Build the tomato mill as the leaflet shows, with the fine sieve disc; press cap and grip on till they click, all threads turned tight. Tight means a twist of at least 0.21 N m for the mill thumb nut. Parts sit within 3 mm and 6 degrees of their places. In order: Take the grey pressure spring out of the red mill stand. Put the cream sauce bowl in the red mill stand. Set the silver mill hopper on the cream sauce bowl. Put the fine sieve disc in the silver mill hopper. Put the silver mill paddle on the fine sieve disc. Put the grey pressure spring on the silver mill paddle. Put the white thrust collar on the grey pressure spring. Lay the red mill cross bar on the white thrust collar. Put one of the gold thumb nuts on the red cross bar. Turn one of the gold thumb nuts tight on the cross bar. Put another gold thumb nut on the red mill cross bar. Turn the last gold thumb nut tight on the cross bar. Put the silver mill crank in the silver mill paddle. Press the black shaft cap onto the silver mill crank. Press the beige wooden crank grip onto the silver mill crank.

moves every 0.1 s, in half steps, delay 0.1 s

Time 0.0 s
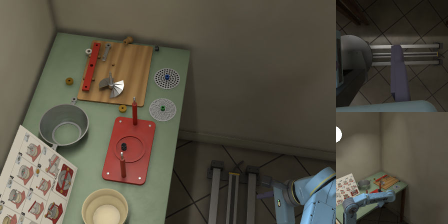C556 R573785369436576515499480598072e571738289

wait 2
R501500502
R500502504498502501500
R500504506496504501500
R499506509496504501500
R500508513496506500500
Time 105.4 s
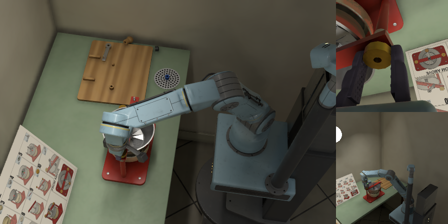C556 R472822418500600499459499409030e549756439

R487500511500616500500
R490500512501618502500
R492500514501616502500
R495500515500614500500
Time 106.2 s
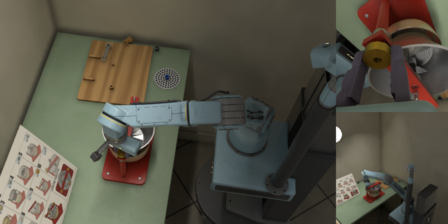C556 R471822423500600499417501555030e551762425

R512500508500616500500
R513500506502616499500
R513500501502616499500
R515500499501616502500
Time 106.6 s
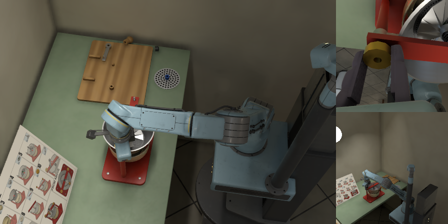C556 R474822425500600499489501599030e554767415

R512500498501604502500e503552445
R509500497502588499500e494564445
R506500498502554499500e491552459
hold
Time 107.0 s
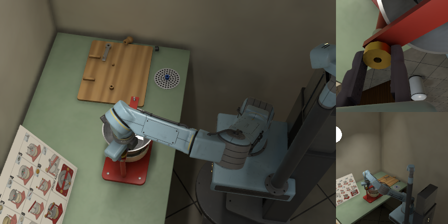C556 R476822423500600499557501582030e555778404

R501500502502504499500
hold
R501500502500500500513
hold
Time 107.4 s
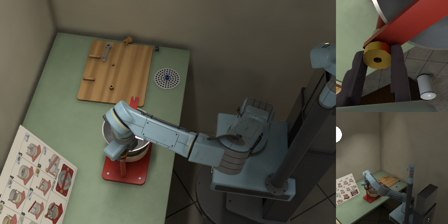C556 R476822423500600499560501580030e554781401

R501500502502500499500e497512492
hold
R498502501500498500500
R498500505500474500500e498494505
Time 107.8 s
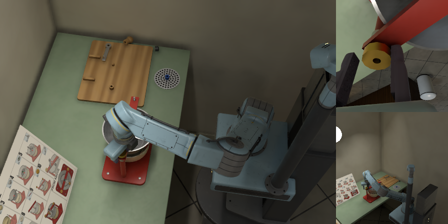C556 R476822424500600499560501580043e554783400

R495500510500442500500
R490500512500414500500e505448543
R485500510500400500500
R482498503500392500500
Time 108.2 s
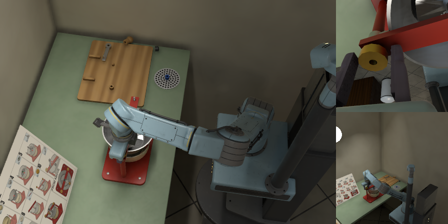C556 R475823426500600499515501599043e554777405

R480498497500388500500
R481500494500388500500
R482500492500390500500
R486500486500392500500
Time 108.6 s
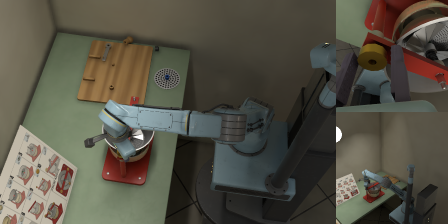C556 R471823425500600500436500577043e552767417

R488498485500392500500
R491500482499390498500
R495500481499390498500e490488529
R499500481500388500500e495488525
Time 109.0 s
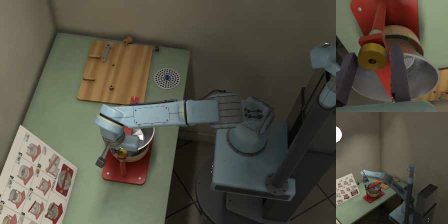C556 R468822422500600499400500504043e550762426

R503498480500390500500e497486527
R506500483500390500500e500486528
R512502485500392500500e502486527
R517500487500390500500e504484528
